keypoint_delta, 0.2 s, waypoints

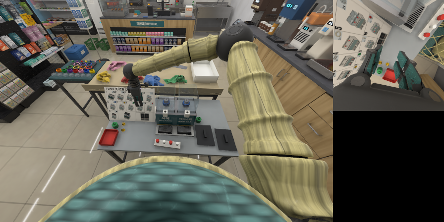R -193 562 551, 0 100 0, 12 0 -99, 42. Base. Head 1 50. Camera 844, 0 77 64, 100 0 0

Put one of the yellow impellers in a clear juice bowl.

R468538487496501500500501501 B500500500
